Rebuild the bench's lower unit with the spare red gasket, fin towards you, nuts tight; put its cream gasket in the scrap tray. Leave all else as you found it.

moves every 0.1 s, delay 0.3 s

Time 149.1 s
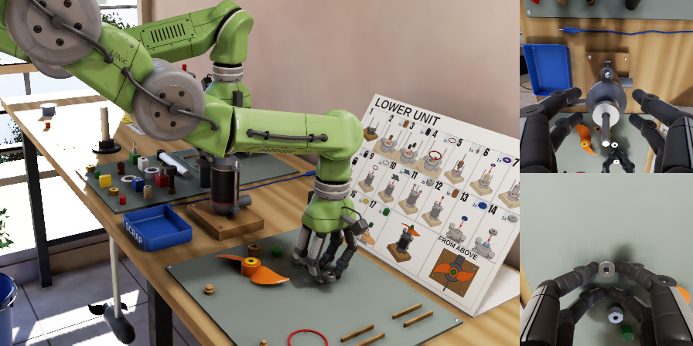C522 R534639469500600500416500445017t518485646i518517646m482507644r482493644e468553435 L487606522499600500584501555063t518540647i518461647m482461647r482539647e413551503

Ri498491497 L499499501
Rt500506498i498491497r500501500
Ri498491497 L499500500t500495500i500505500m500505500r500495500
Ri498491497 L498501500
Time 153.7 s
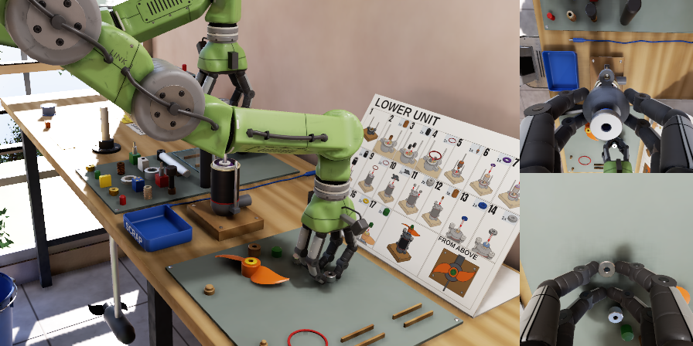C522 R534639469500600500416500445017t519485647i518517646m482507644r482493644e468553435 L482584528500600500584500555042t519529646i518471646m482470647r482530646e411543505

Ri499490497 L472497535
L472498535
L472499535
L472501534
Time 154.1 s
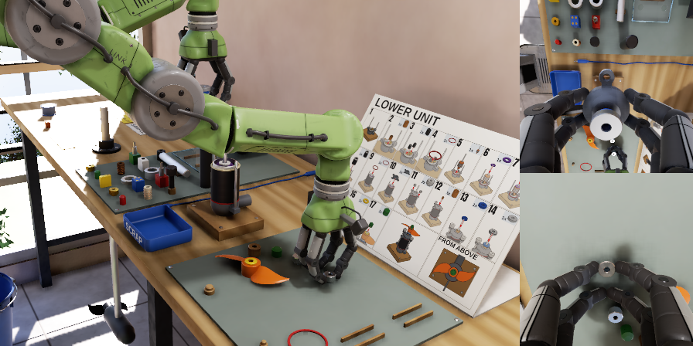C522 R534639469500600500416500445017t519485647i518517646m482507644r482493644e468553435 L471582542501600501583499555042t519529646i518471646m482470647r482530646e404542510

L473505533
L476508530
L482510522
L488511514
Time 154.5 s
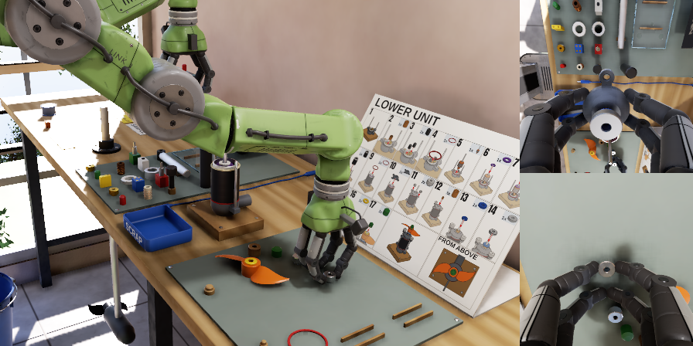C522 R534639469500600500416500445017t519485647i518517646m482507644r482493644e468553435 L459583556500600501583499555042t519529646i518471646m482470647r482530646e398543514

L494507506t499492498i501512497m501514497r501486497
hold
L499498499
hold
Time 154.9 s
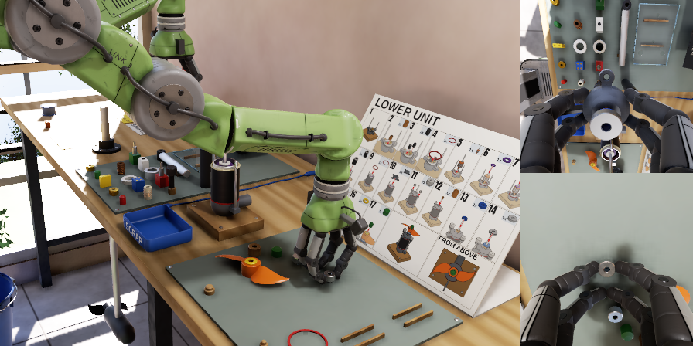C522 R534639470500600500416500445017t519485647i518517646m482507644r482493644e468553435 L454587563500600500583500555042t519529646i518471646m482470647r482530646e395545516

hold
hold
hold
L500499498
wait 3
Rt500503499i500495499
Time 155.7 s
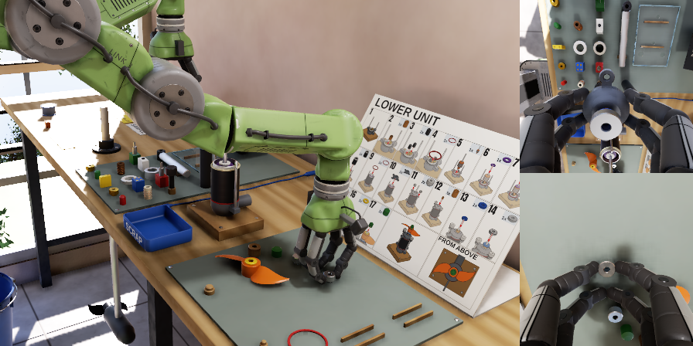C522 R534639469500600500416500445017t519485647i518517646m482507644r482493644e468553435 L454587563500600501583500555042t518529646i518471646m482470647r482530646e395545516

Rt500501500i500499500m500499500r500501500
Rt500499500i500501500m500501500r500499500
Rt500498500i500502500m500502500r500498500
Rt500498500i500502500m500503500r500497500
Rt500497500i500503500m500504500r500496500
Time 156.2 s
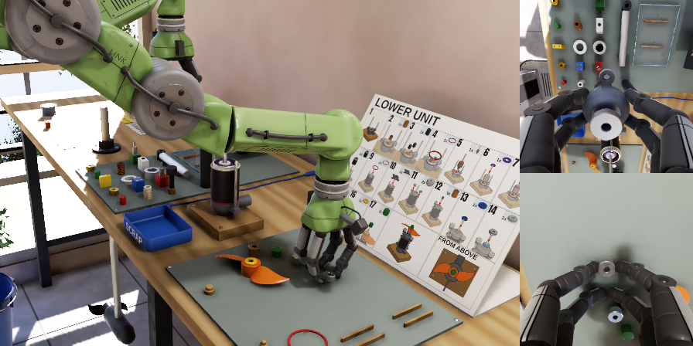C522 R534639470500600500416500445019t519484647i518518647m482508644r482493644e468553435 L454587563500600501583500555042t518529646i518471646m482470647r482530646e395545516

Rt500491500i500510500m500512502r500487502
Rt500484499i500517499m500518502r500481502
Rt500477499i500524499m500522502r500478502
Rt500482499i500525498m500520501r500480501
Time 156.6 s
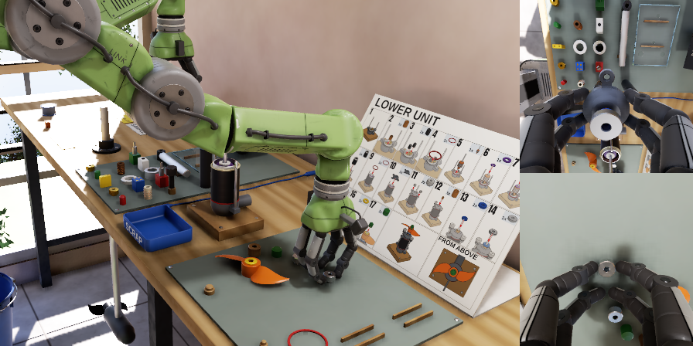C522 R534639469500600500416500445026t519480647i518522646m482513644r482487644e468553435 L454587563500600501583500555042t518529646i518471646m482470647r482530646e395545516

Rt500493500i500520498r500487501
Ri500504500m500508500r500491500
Rt500502501i500493502r500494501
Ri500489502
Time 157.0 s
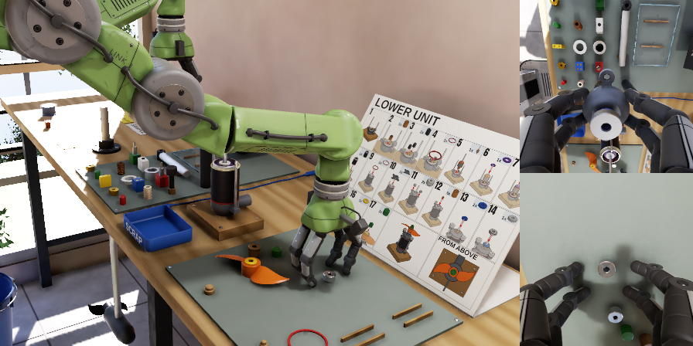C522 R534639469500600500416500445075t519458646i518549645m482536646r482464646e468553435 L454587563500600501583500555042t518529646i518471646m482470647r482530646e395545516

R499491499t500501500r500497500
R499478499
R492468507m500500501r500501500
R480466521
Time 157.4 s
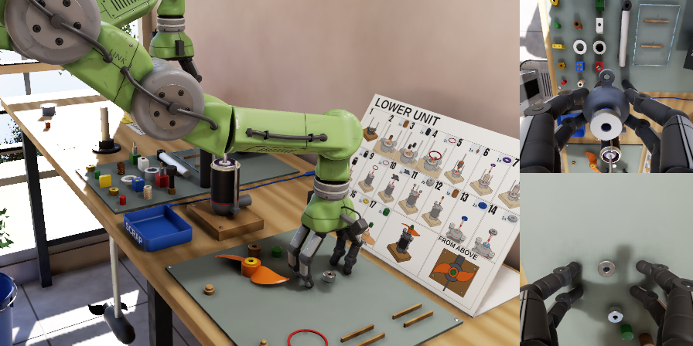C522 R534638469500600500416500445066t519460647i518541647m482540646r482459647e468553434 L454587563500600501583500555042t518529646i518471646m482470647r482530646e395545516

R470470532r500502500
R465473538
R464476540
R464477541
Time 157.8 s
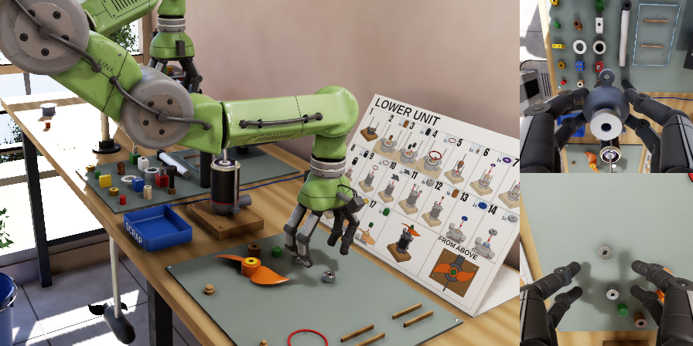C522 R529626475501600501416501445064t519460646i518540647m482540647r482459647e461557435 L454587562500600501583500555042t518529646i518471646m482470647r482530646e395545516

R465477540
R465477539 L499498499
R465477539
R464477539
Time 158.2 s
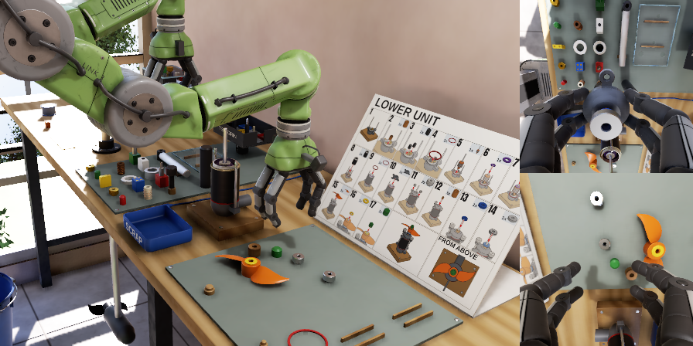C522 R514617491501600500416501445064t519460646i518540647m482540647r482460647e454557442 L454587563500600501583500555042t518529646i518471646m482470647r482530646e395545516

R464476539 Li501512498m501514497r501486497
R465476539 L499499499i501512498m501514497r501486497
R469486535500501501500 Li501512498m501514497r501486497
R475503527 Li501512497m501514497r501486497
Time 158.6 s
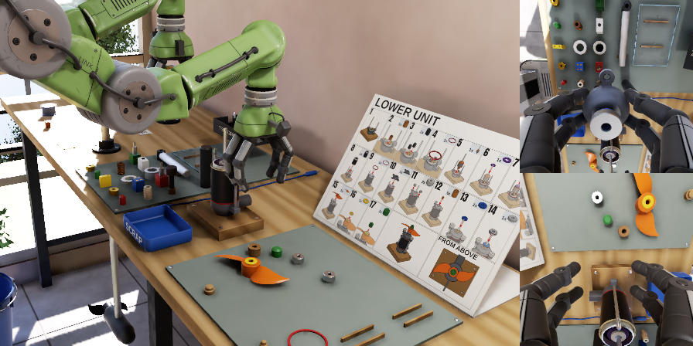C522 R497606510500600500416500445064t519460646i518540647m482540647r482460647e449554450 L454587563500600501583500555042t518529646i518471646m482470647r482530646e395545516

R484515516 Li501512497m501514497r501486497
R493517506501500500500 Li501512497m501514497r501486497
R498512500 Li501512497m501514497r501486497
Li501512497m501514497r501486497
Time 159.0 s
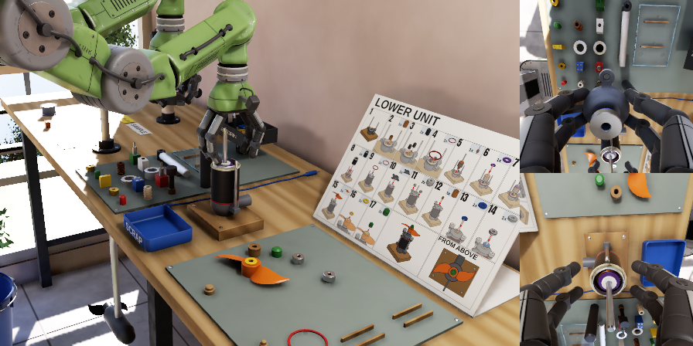C522 R487606522500600499416499446064t519460646i518540647m482540647r482460647e446552457 L454587563500600501583500555042t518529646i518471647m482470647r482530646e395545516

R500500498 Li501512497m501514497r501487497
Li501512497m501514497r501487497
Li501512497m501514497r501486497
R499500499t500505500i500495500m500495500r500505500 Li501512497m501514497r501486497
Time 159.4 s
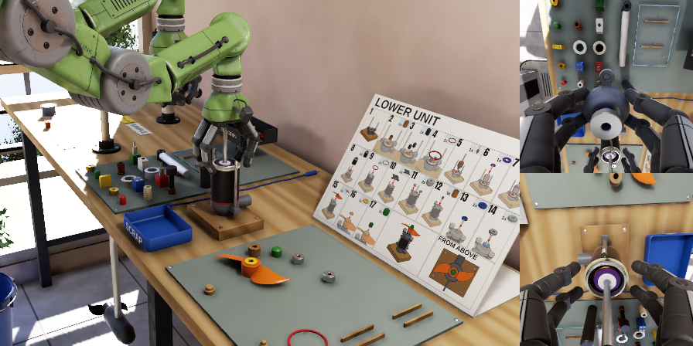C522 R486609522500600500416500446064t519460646i518540647m482540647r482460647e446552456 L454587563500600501583500555042t518529646i518471647m482470647r482530646e395545516

R499501500 Li501512497m501514497r501486497
Rt500505500i500495500m500495500r500505500 Li501512497m501514497r501487497
Rt500505500i500495500m500495500r500505500 Li501512497m501514497r501487497
Rt500505500i500495500m500495500r500505500 Li501512497m501514497r501486497
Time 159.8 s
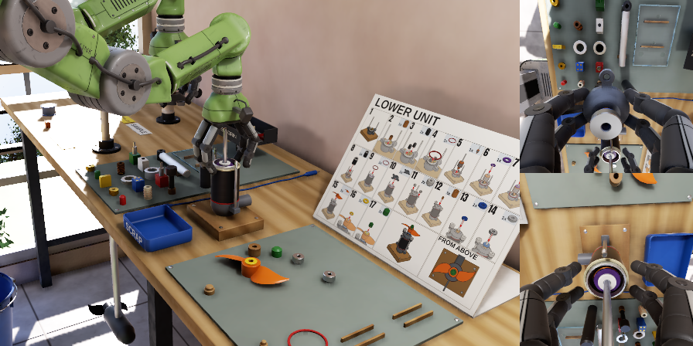C522 R486609522500600500416500446056t519464646i518536647m482536647r482464647e446552456 L454587563500600501583500555042t518529646i518471647m482470647r482530646e395545516

Rt500505500i500495500m500494500r500505500 Li501512497m501514497r501486497
Rt500499500i500495500m500494500r500505500 Li501512497m501514497r501486497
Rt500502499i500497499m500497499r500503499 Li501512497m501514497r501487497
Rt500503499i500496499m500496498r500504499 Li501512497m501514497r501487497
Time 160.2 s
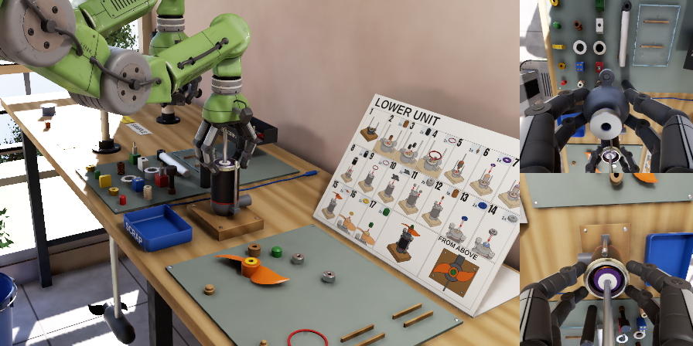C522 R486609522500600500416500446048t519468647i518531647m482531647r482468647e446552456 L454587563500600501583500555042t518529646i518471647m482470647r482530646e395545516

Ri500497499m500497499 Li501512497m501514497r501486497
Li501512497m501514497r501486497
Li501512497m501514497r501487497
R499497498 Li501512497m501514497r501487497
R499494498 Li501512497m501514497r501486497
R500489499 Li501512497m501514497r501486497
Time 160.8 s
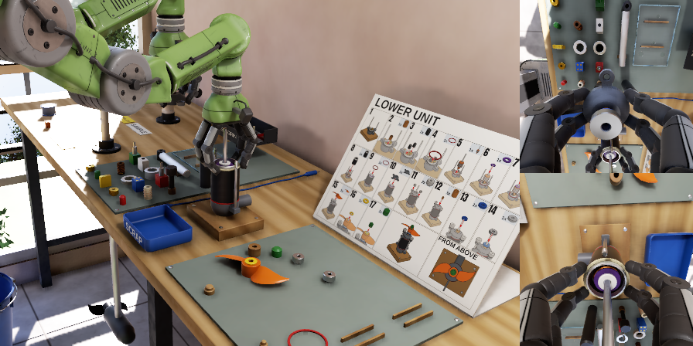C522 R486609522500600500416500446047t519469646i518532647m482531647r482469646e446552456 L454587563500600501583500555042t518529646i518471647m482470647r482530646e395545516

R500484499 Li501512497m501514497r501487497
R500478499 Li501512497m501514497r501487497
R499474498 Li501512497m501514497r501486497
R499471498 Li501512497m501514497r501486497
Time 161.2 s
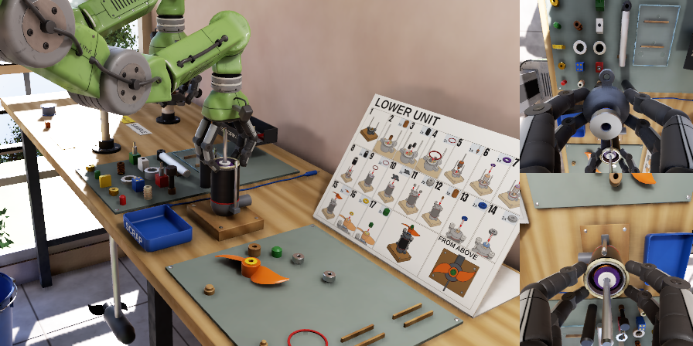C522 R487605523500600500416500446047t519469646i518532647m482531647r482469646e446552457 L454587563500600501583500555042t518529646i518471647m482470647r482530646e395545516

R499470498e504493505 Li501512497m501514497r501487497e502499501
R499470499e505491505 Li501512497m501514497r501487497
R500472499e504489506 Li501512497m501514497r501486497
R500479499e504490504 Li501512497m501514497r501486497
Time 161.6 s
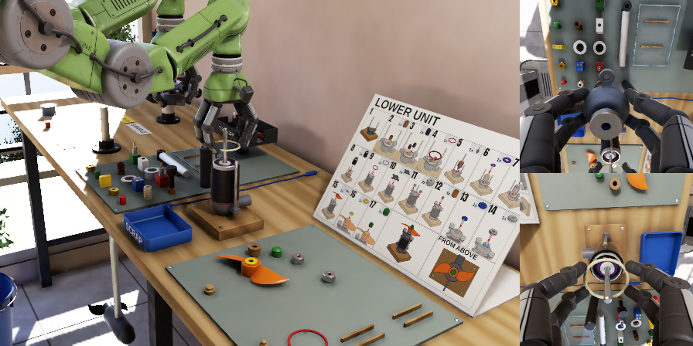C522 R486594522500600500416500446047t519469646i518532647m482531647r482469646e447549458 L454587563500600501583500555042t518529646i518471647m482470647r482530646e395545516

R499490498 Li501512497m501514497r501487497
Li501512497m501514497r501487497
Li501512497m501514497r501487497
Li501512497m501514497r501486497
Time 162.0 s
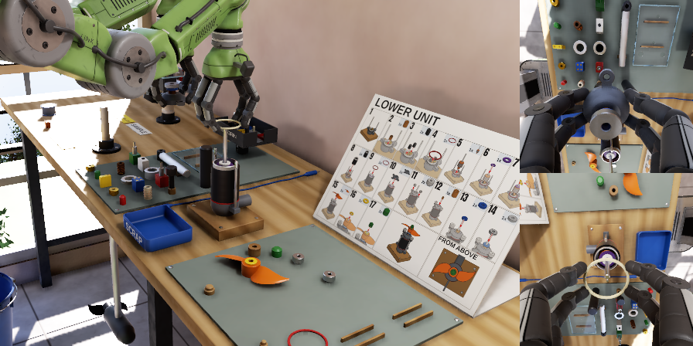C522 R486586522500600500416500446047t519469646i518532647m482531647r482469646e447546459 L454587563500600501583500555042t518529646i518471647m482470647r482530646e395545516

R495494496500502500500 Li501512497m501514497r501486497
R487485492500507500500 Li501512497m501514497r501487497
R476488487500516500500 Li501512497m501514497r501487497
R465503483500526500500 Li501512497m501514497r501487497
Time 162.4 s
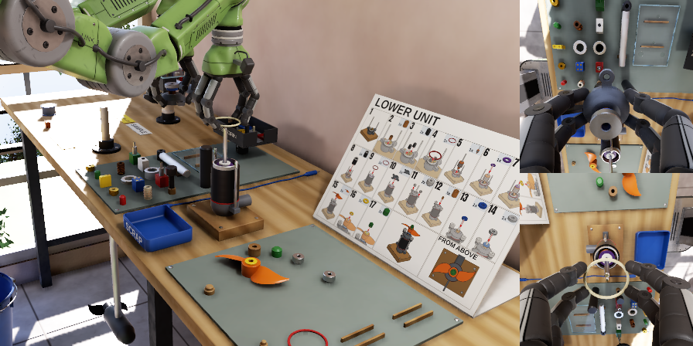C522 R485585522500600500415500448047t519469646i518532647m482531647r482469646e447546459 L454587563500600501583500555042t518529646i518471647m482470647r482530646e395545516

R461521481500534500500 Li501512497m501514497r501486497
R465534483500539501500 Li501512497m501514497r501486497
R471541486499541501500 Li501512497m501514497r501487497
R476543488499542501500 Li501512497m501514497r501487497
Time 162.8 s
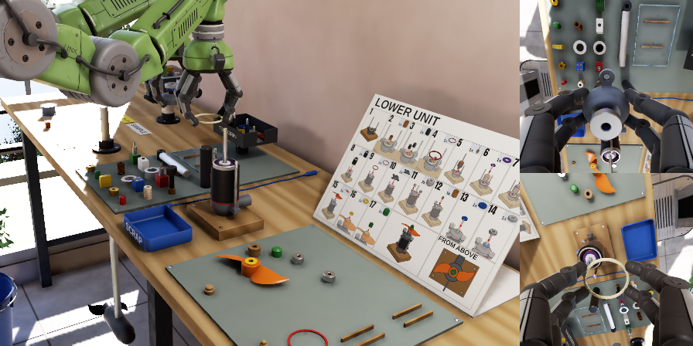C522 R474586516501600501403501478047t519469646i518532647m482531647r482469646e439552452 L454587563500600501583500555042t518529646i518471647m482470647r482530646e395545516

R477544489500541501500 Li501512497m501514497r501487497
R476545487500541501500 Li501512497m501514497r501486497
R475545487500539500500 Li501512497m501514497r501486497
R475547487500537500500 Li501512497m501514497r501487497
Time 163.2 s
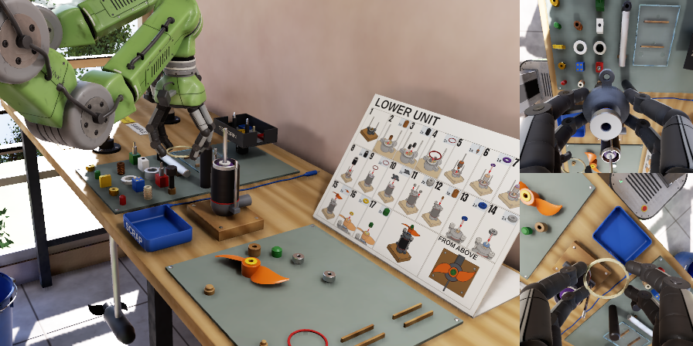C522 R462606511500600500409500542047t519469646i518532647m482531647r482469646e432566444 L454587563500600501583500555042t518529646i518471647m482470647r482530646e395545516

R480544490501529500500 Li501512497m501514497r501487497
R488537493501518500500 Li501512497m501514497r501487497
R495524497501509500500 Li501512497m501514497r501486497
R498511498 Li501512497m501514497r501486497
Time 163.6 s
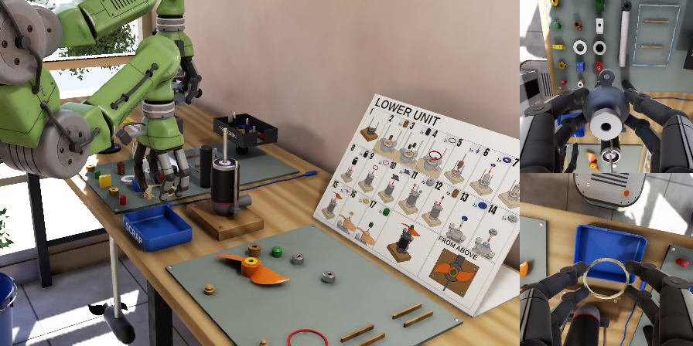C522 R453625506500600500438500578047t519469646i518532647m482531647r482469646e426572435 L454587563500600501583499555042t518529646i518471647m482470647r482530646e395545516

Li501512497m501514497r501487497
Re501494501 Li501512497m501514497r501487497
Li501512497m501514497r501487497
R501506499500501500500 Li501512497m501514497r501486497
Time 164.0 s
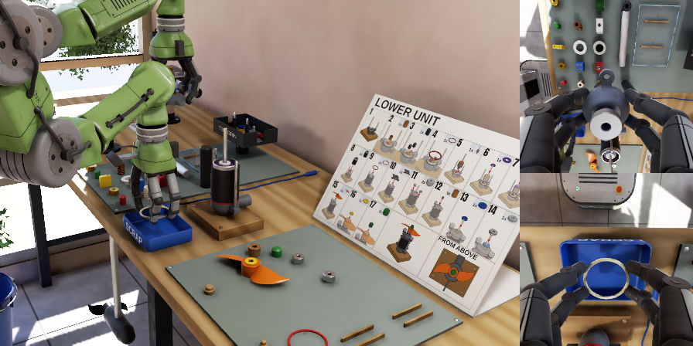C522 R452630506500600501442499581047t519469646i518532647m482531647r482469646e425573433 L454587563500600501583500555042t518529646i518471647m482470647r482530646e395545516

R503517500500503500500 Li501512497m501514497r501486497
R503523500500504500500 Li501512497m501514497r501487497
R501519500 Li501512497m501514497r501487497
R500511499 Li501512497m501514497r501487497
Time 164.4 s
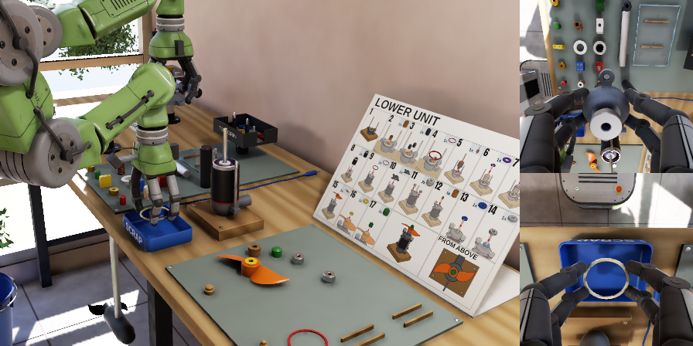C522 R453633506500600500443500582047t519469646i518532647m482531647r482469646e426572434 L454587563500600501583500555042t518529646i518471647m482470647r482530646e395545516

Li501512497m501514497r501487497
Li501512497m501514497r501487497
R500499499 Li501512497m501514497r501487497
Li501512497m501514497r501487497
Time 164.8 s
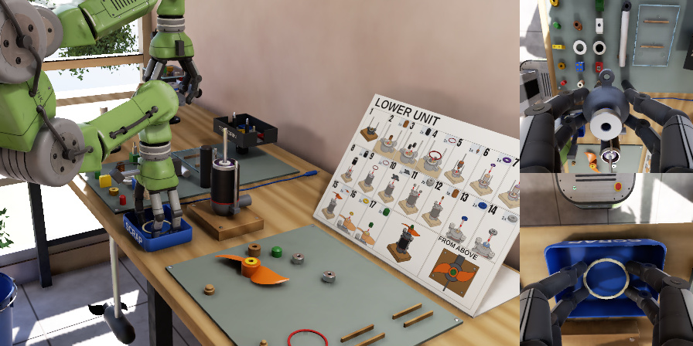C522 R453639506500600500445500583047t519469646i518532647m482531647r482469646e426572434 L454587563500600501583500555042t518529646i518471647m482470647r482530646e395545516

Rt500501500i500498500m500498500r500502500 Li501512497m501514497r501487497
Rt500501500i500499500m500499500r500501500 Li501512497m501514497r501487497
Rt500499500i500501500m500501500r500499500 Li501512497m501514497r501487497
Rt500498500i500502500m500502500r500498500 Li501512497m501514497r501487497
Rt500497500i500503500m500503500r500497500 Li501512497m501514497r501487497
Rt500497500i500503500m500503500r500497500 Li501513497m501514497r501487497
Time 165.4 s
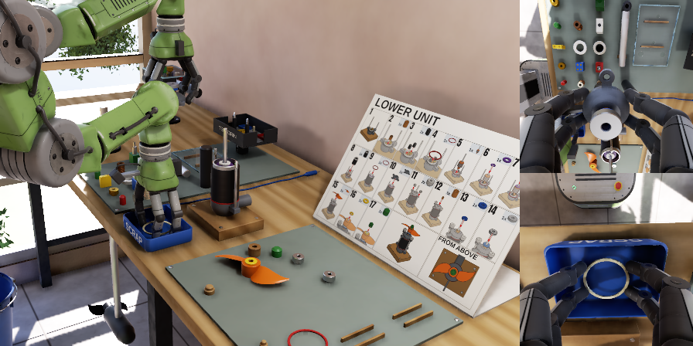C522 R453639506500600500445500583048t519468646i518532647m482532647r482468647e426572434 L454587563500600501583500555042t518529646i518471647m482470647r482530646e395545516

Rt500494500i500506500m500506500r500494500 Li501513497m501514497r501487497
Li501512497m501514497r501487497
Li501512497m501514497r501487497
Li501512497m501514497r501487497
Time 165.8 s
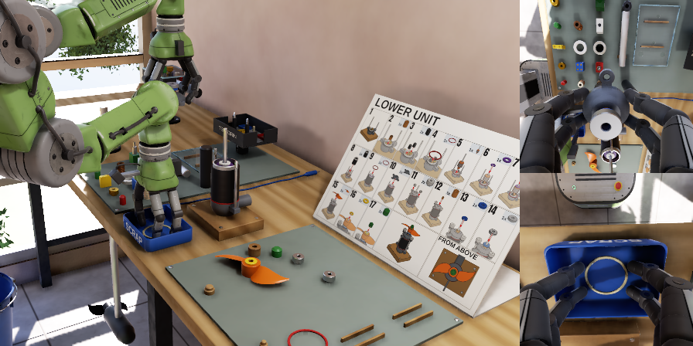C522 R453639506500600500445500583059t519463646i518537647m482537647r482463647e426572434 L454587563500600501583500555042t518529646i518471647m482470647r482530646e395545516

Li501513497m501514497r501487497
Li501513497m501514497r501487497
R499491499 Li501512497m501514497r501487497
R499477499 Li501512497m501514497r501487497
R506470491 Li501513497m501514497r501487497
R518475476 Li501513497m501514497r501487497
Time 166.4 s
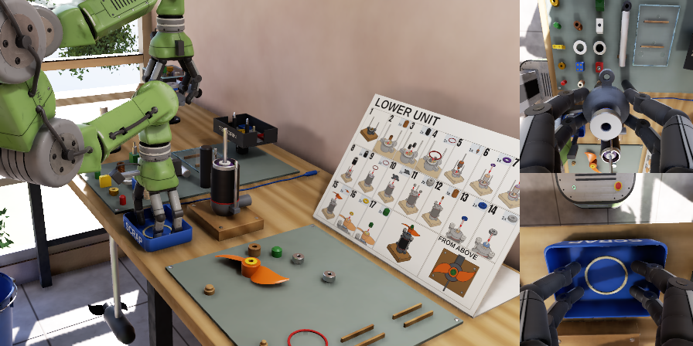C522 R453638506500600500445500583063t519461646i518539647m482539647r482461647e426572434 L454587563500600501583500555042t518529646i518471647m482470647r482530646e395545516

R528484462 Li501513497m501514497r501487497
R534492455 Li501512497m501514497r501487497
R537497452 Li501512497m501514497r501487497
R537499452 Li501513497m501514497r501487497
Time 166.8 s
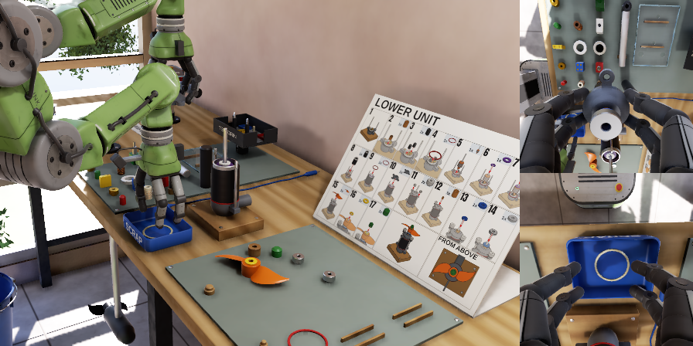C522 R458628501500600501445499583063t519461646i518539647m482539647r482461647e426574429 L454587563500600501583500555042t518529646i518471647m482470647r482530646e395545516

R536499452 Li501513497m501514497r501487497
R536498452 Li501513497m501514497r501487497
R536498453 Li501513497m501514497r501487497
R537499452 Li501513497m501514497r501487497
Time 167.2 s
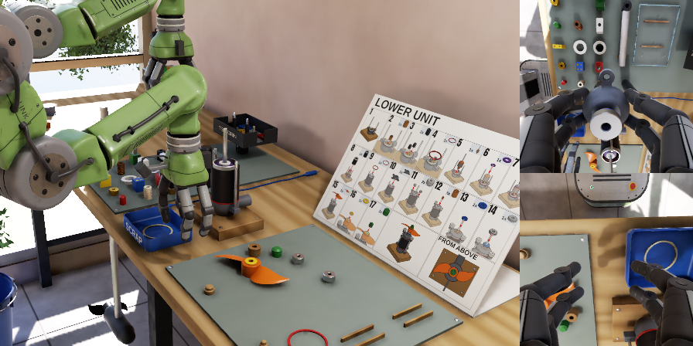C522 R473627482499600501445499583063t519461646i518539647m482539647r482461647e426575420 L454587563500600501583500555042t518529646i518471647m482470647r482530646e395545516

R537499452 Li501513497m501514497r501487497
R537498453 Li501513497m501514497r501487497
R537498453 Li501513497m501514497r501487497
R536498452 Li501513497m501514497r501487497
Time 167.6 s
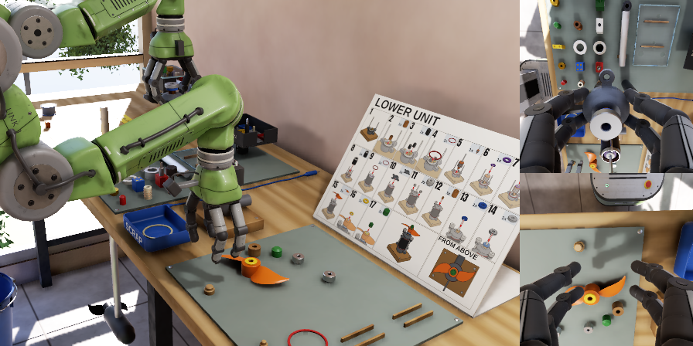C522 R489626463499600501445499583063t519461646i518539647m482539647r482461647e429575416 L454587563500600501583500555042t518529646i518471647m482470647r482530646e395545516

R536498452 Li501513497m501514497r501487497
R536498453 Li501513497m501514497r501487497
R537499453 Li501513497m501514497r501487497
R536500453 Li501513497m501514497r501487497
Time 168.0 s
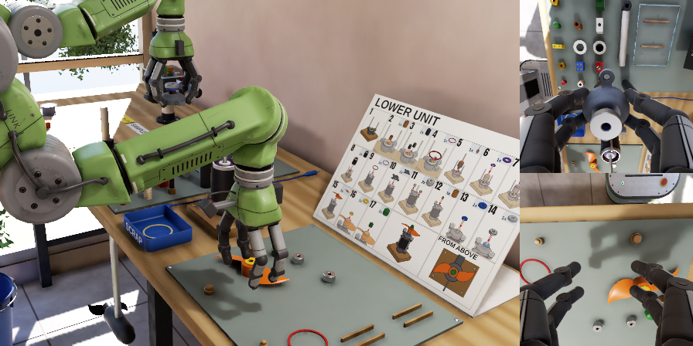C522 R506625442499600501445499583063t519461646i518539647m482539647r482461647e435574415 L454587563500600501583500555042t518529646i518471647m482470647r482530646e395545516

R529507462 Li501513497m501514497r501487497
R516518478 Li501513497m501514497r501487497
R506520491499501499500 Li501513497m501514497r501487497
R500511498 Li501513497m501514497r501487497
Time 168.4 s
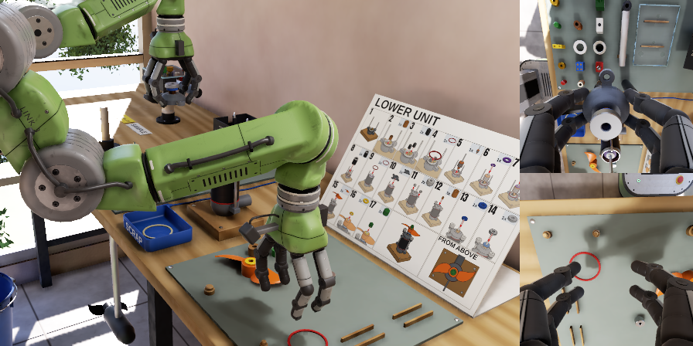C522 R520625426499600501445499583063t519461646i518539647m482539647r482461647e446571412 L454587563500600501583500555042t518529646i518471647m482470647r482530646e395545516

Li501513497m501514497r501487497
Li501513497m501514497r501487497
R499499500 Li501513497m501514497r501487497
Li501513497m501514497r501487497
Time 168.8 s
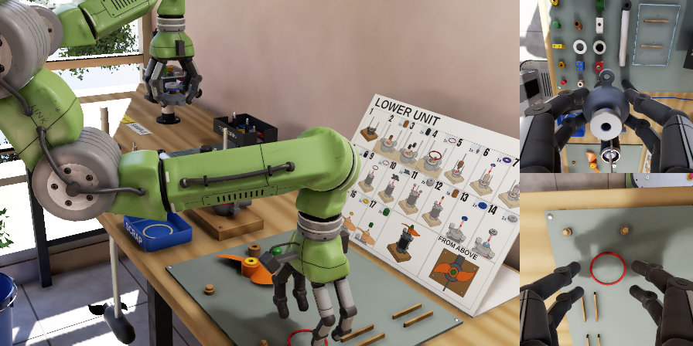C522 R523632422500600500445499584063t519461646i518539647m482539647r482461647e446571411 L454587562500600501583500555042t518529646i518471647m482470647r482530646e395545516

Li501513497m501514497r501487497
Li501513497m501514497r501487497
Li501513497m501514497r501487497
R499499500 Li501513497m501514497r501487497
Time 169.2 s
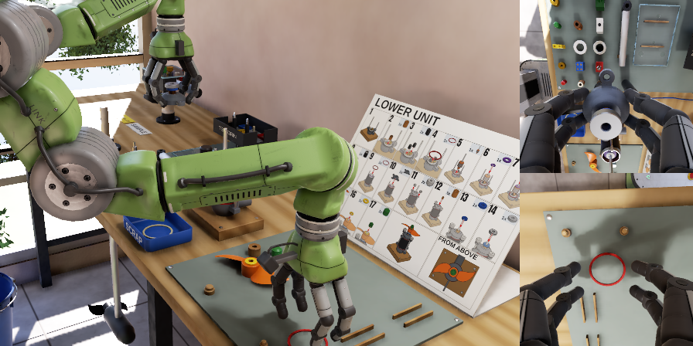C522 R523632422500600500445500584063t519461646i518539647m482539647r482461647e446571411 L454587563500600501583500555042t518529646i518471647m482470647r482530646e395545516

Li501513497m501514497r501487497
Li501513497m501514497r501487497
R499501500t500503500i500497500m500497500r500503500 Li501513497m501514497r501487497
R500508502t500505500i500495500m500495500r500505500 Li501513497m501514497r501487497
R500515503i500495500m500495500r500505500 Li501513497m501514497r501487497
R500516502i500496499m500496499r500504499 Li501513497m501514497r501487497
R499512500t500503500i500496499m500496499r500504499 Li501513497m501514497r501487497
